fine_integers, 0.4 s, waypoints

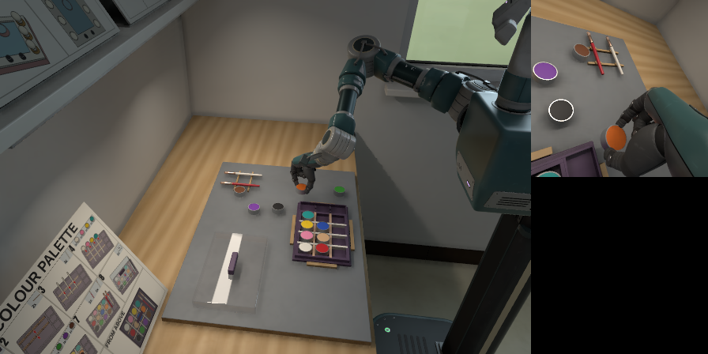R 484 -154 78, 1 0 -100, 71 -70 0, 18, tips 15 24 124, 15 69 125, 6 44 65, -10 41 57, -21 40 52. Base. Camera 475 836 798, 10 -81 -57, -99 -13 1
48409,-15363,7827,28968,12121,132,1775,1536,2376,12376,1464,6908,12477,637,4395,6478,-971,4127,5732,-2129,4023,5230,0,0,0

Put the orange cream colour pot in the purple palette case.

42873,-8398,7464,29020,12048,92,357,1629,3925,11975,1763,5308,12077,636,4445,6273,-1024,4189,5651,-2113,4072,5108,-10,3,0
